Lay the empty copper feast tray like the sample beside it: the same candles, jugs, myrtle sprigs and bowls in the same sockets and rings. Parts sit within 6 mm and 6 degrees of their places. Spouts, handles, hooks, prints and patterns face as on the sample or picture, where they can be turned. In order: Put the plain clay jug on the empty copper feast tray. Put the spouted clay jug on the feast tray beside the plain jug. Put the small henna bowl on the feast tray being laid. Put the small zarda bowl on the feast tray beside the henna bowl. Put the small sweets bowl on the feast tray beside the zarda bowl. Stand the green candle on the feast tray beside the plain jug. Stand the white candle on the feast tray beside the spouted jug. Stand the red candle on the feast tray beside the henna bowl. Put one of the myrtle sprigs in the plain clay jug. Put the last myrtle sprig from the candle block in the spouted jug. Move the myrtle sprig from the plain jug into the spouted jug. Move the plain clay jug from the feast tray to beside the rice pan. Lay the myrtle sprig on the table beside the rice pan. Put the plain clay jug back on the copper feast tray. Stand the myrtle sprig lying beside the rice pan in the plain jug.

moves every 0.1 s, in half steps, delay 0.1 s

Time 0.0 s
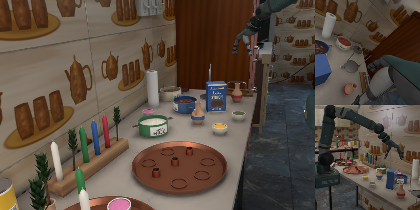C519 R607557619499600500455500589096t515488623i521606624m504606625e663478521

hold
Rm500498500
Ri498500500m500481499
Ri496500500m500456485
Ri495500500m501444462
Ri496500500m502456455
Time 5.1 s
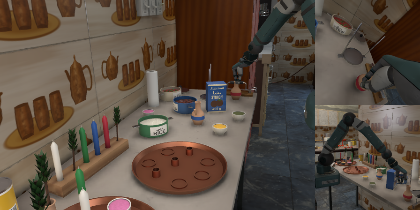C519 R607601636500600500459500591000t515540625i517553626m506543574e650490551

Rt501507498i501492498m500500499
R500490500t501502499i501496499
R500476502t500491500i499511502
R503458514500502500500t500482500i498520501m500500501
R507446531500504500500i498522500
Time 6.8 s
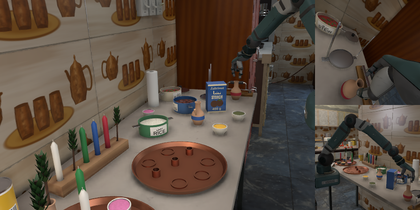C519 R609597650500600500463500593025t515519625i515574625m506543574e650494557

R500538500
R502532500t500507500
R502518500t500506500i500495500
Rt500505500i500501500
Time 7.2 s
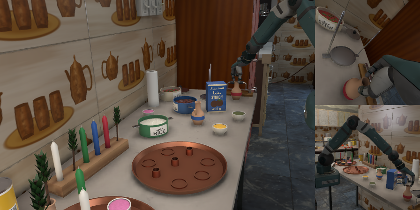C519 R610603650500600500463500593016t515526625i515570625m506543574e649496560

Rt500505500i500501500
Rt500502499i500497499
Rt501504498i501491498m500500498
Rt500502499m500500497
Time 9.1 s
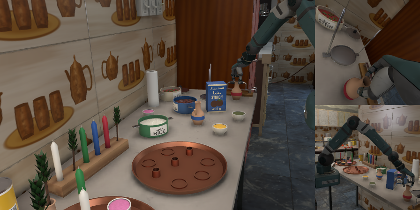C519 R610605650500600500464500593021t515522624i515572625m506543574e649497561

R505510503
hold
hold
Rt500505500i500495500
hold
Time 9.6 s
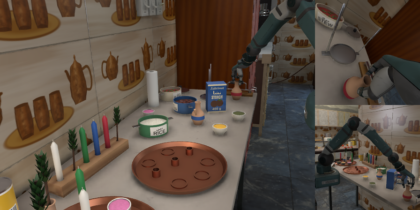C519 R611606650501600500464500593020t515523624i515571625m506543574e649497561

Rt500505500i500495500
Rt500504500i500495500
Rt500504500i500495500
Rt500504500i500495500
Rt500501499i500498499
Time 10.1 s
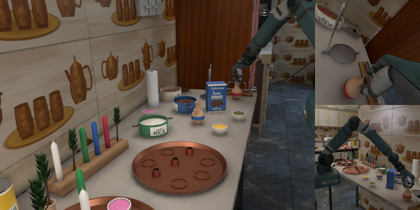C519 R610606650501600500464500593012t515528624i515566626m506543574e649497561

Rt501505498i501494498m500500499
Rt501510497i502490497m500500497
Rt501512497i502489497
Rm500500497
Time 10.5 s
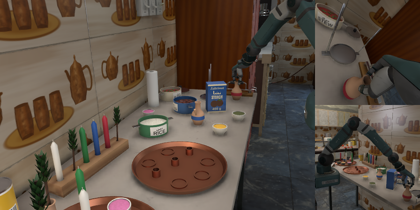C519 R610606650501600500464500593010t515529624i516564625m506544573e649497561

Rm500500497
Rm500500497
Rm500500497
hold
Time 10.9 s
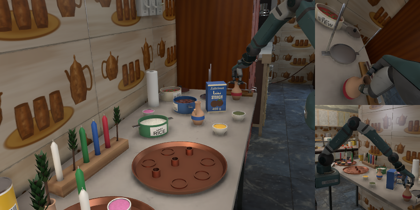C519 R610606650501600500464500593009t515529624i516564625m506544568e649497561

Rm500500497
hold
R500496500
R500486500m500501497
R498472498
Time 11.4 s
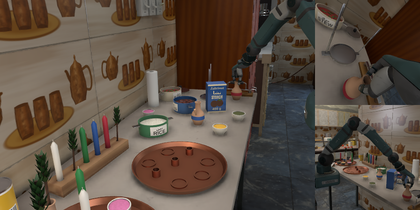C519 R610606650501600500464500593009t515529624i516564625m506544565e649497561

R497452496
R497432495
R494410489
R488398480500496500500
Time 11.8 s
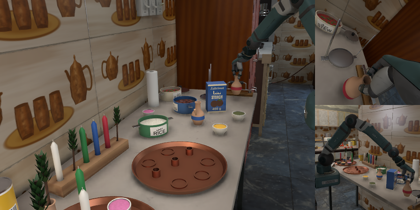C519 R610592649500600500463500593010t515529624i516564625m506545563e651492555

R479396468500494500500
R471400459500492500500
R462410447500490500500
R456420436500486500500
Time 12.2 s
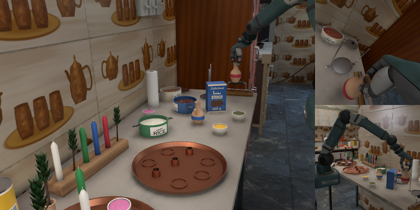C519 R605574643500600500459500591010t515529624i516564625m506545563e653486545

R447434425498484500500
R444446418498482500500
R439458413498480500500
R436468409498480500500
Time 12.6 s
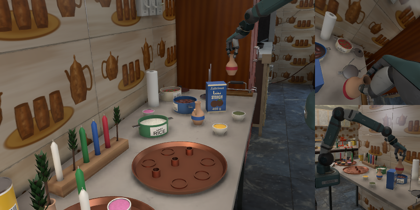C519 R593560625500600500447500585010t515529624i516564625m506545563e656480530

R436480407498478500500
R433488406500478500500
R433496404500476500500
R432500402498476500500
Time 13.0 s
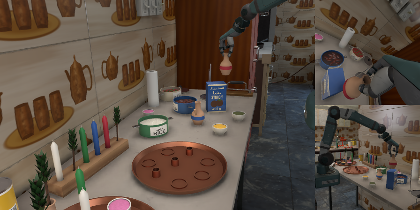C519 R581557606500600501434500575010t515529624i516564625m506545563e657478522

R430504402498476500500
R430508402498476500500
R431514404500474500500
R432518402500474500500
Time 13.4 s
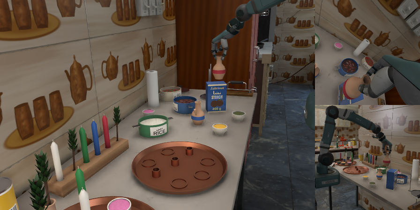C519 R567558587501600500422500563010t515529624i516564625m506545563e657478519

R432520402498476500500
R433522404498476502500
R433524404498476502500
R434526401498476500500
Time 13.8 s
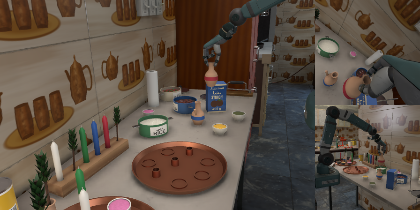C519 R554563568500600500412500548010t515529624i516564625m506545563e654478518

R434526401500476500500
R435526403500476500500
R435526403500476500500
R435528403498478502500
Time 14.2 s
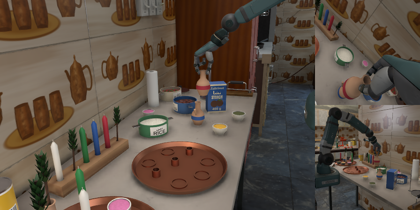C519 R543567552501600500406501534010t515529624i516564625m506545563e648479517

R435530403498478502500
R435530403498478500500
R435530403500478500500
R437530405498480502500
